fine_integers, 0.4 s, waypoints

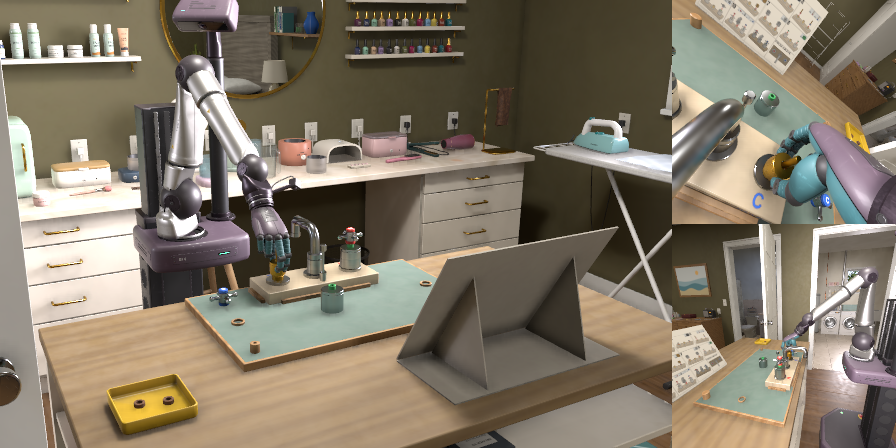R 490 107 94, -1 1 -100, 100 -3 -1, 29, tips 14 24 124, 23 69 125, 6 68 125, -10 43 56, -22 42 51. Base. Camera 2002 -532 674, -85 45 -28, 46 89 1
48987,10725,9363,-22411,-21848,-16,2921,1407,2427,12409,2281,6880,12541,643,6818,12523,-987,4337,5566,-2159,4155,5130,0,0,0

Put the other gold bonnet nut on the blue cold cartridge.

48944,10803,9311,-29049,-11875,35,1498,1720,4474,11908,2140,5682,12243,595,5771,12193,-1000,4367,5539,-2116,4154,5134,-5,49,5
